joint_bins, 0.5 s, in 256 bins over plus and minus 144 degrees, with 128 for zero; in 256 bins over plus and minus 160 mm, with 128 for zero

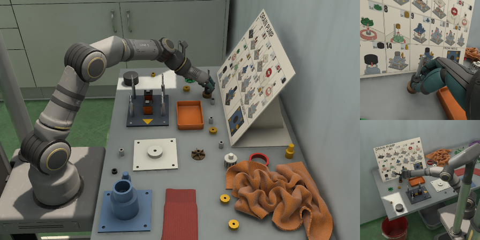R joints -47 34 1 79 -52 48 127, 527 364 44, 32 38 -87, 77 -64 0, 17, tips 13 26 104, 18 56 105, 3 54 104. Torso joints 375. Base. Camera 410 -754 809, 1 77 -63, 100 -3 -1

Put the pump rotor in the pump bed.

129 124 129 128 130 131 123 5 128 128 128 128 128 128 128 128 128 128 128 128 128
